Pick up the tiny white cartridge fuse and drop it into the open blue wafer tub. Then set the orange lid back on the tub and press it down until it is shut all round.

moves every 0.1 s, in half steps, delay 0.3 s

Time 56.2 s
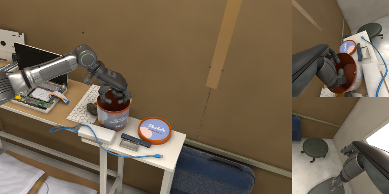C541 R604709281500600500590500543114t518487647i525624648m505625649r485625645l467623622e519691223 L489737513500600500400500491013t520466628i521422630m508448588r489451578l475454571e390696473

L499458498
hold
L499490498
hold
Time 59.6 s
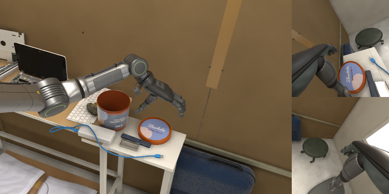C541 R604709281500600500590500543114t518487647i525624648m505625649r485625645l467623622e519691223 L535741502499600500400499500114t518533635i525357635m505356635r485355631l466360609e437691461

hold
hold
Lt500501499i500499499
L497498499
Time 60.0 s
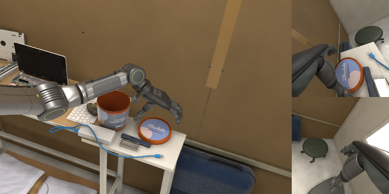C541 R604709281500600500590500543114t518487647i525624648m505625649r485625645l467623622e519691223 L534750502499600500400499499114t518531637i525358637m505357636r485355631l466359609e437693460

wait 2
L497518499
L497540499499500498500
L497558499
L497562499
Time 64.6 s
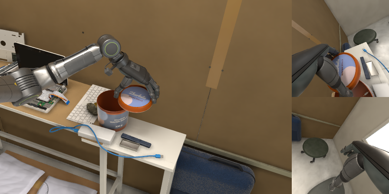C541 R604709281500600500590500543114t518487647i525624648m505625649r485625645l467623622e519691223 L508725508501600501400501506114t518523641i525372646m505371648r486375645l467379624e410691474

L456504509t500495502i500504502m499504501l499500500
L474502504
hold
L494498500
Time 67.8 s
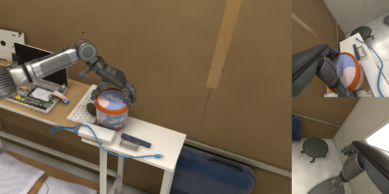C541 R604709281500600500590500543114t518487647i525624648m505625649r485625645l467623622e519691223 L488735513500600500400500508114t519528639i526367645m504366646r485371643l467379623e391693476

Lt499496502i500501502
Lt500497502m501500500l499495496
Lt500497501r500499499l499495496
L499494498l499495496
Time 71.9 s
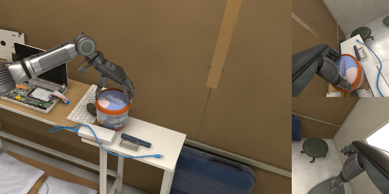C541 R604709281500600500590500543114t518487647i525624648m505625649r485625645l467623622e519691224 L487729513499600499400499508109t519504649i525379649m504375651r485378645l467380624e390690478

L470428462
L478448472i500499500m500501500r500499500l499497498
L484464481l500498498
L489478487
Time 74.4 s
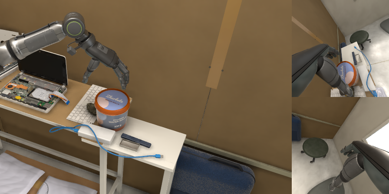C541 R604709281500600500590500543114t518487647i525624648m505625649r485625645l467623622e519691223 L480705504498600499400498508114t518518645i525371645m505371647r485370642l467375621e379678485

hold
hold
Ll499495497
hold
hold
Ll499496498
hold
Ll499499499
done
